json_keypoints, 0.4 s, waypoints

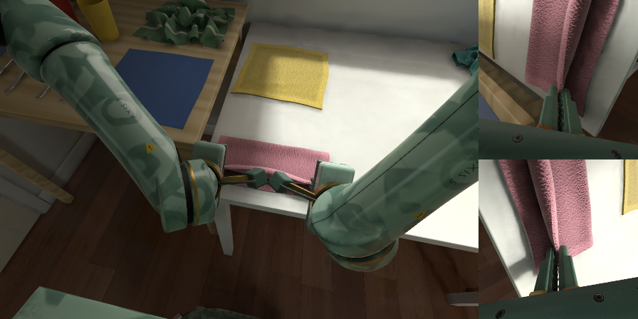R 449 -95 29, 64 0 -77, 77 0 64, 4. L 448 105 32, 65 1 -76, -76 0 -65, 4. Base. Head 12 57. Camera 216 14 446, 53 11 -84, 20 -98 0
{"right": {"points": [372.1, -94.2, 122.0, 439.3, -94.5, 21.8, 457.9, -94.5, 37.2]}, "left": {"points": [370.9, 103.0, 123.9, 439.2, 104.8, 24.6, 457.6, 104.7, 40.1]}, "base": [0.0, 0.0, 0.000], "head": [0.202, 1.001]}

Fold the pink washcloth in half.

{"right": {"points": [374.5, -94.5, 126.4, 430.7, -95.3, 18.5, 462.7, -95.1, 42.6]}, "left": {"points": [373.5, 103.6, 127.9, 429.0, 105.4, 19.2, 464.3, 105.2, 46.4]}}
